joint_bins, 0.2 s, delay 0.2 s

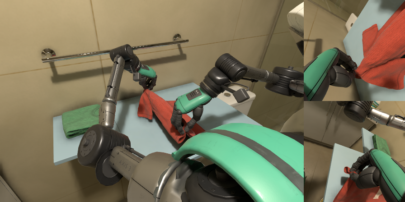R joints 80 31 -67 131 -109 76 -154, 322 65 106, 0 0 -100, 35 94 0, 0, tips 15 45 122, 20 58 125, 4 56 125, -12 52 122, -27 54 109. L joints 72 22 -40 75 76 -82 -60, 620 64 105, 31 -3 -95, 1 100 -3, 0, tips 9 -51 119, 20 -56 124, 2 -58 126, -12 -52 122, -28 -55 109. Torso joints 240. Base. Camera 7 336 467, 76 -37 -54, -44 -90 0

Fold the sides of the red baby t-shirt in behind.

138 114 132 119 134 135 134 0 128 128 128 128 128 128 128 128 128 128 128 128 128 128 128 132 134 133 133 131 121 128 0 128 128 128 128 128 128 128 128 128 128 128 128 128 128 128 128 128 128 128
